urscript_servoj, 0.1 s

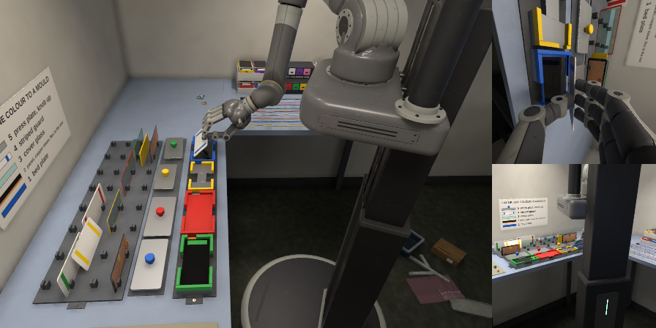R joints 59 70 14 121 -49 -51 -6, 520 -153 91, 73 31 -61, 56 24 79, 0, tips 0 -11 176, 30 9 178, 0 9 179, -30 10 178. Torso joints 989. Base. Camera 82 784 712, 24 -77 -59, -95 -32 4
servoj([1.0224, 1.2255, 0.2443, 2.1087, -0.8504, -0.8896, -0.1098])
rq_move(255)
set_thumb([0.000, -0.011, 0.176])
set_index([0.030, 0.009, 0.178])
set_middle([0.000, 0.009, 0.179])
set_ring([-0.030, 0.010, 0.178])
set_torso([0.989])
set_base([0.000, 0.000, 0.0000])

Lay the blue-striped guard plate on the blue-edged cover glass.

servoj([1.0232, 1.2372, 0.2451, 2.0967, -0.8589, -0.8804, -0.0912])
set_thumb([0.000, 0.000, 0.171])
set_index([0.030, 0.004, 0.176])
set_middle([0.000, 0.002, 0.176])
set_ring([-0.030, 0.006, 0.176])
set_base([0.000, 0.000, -0.0003])
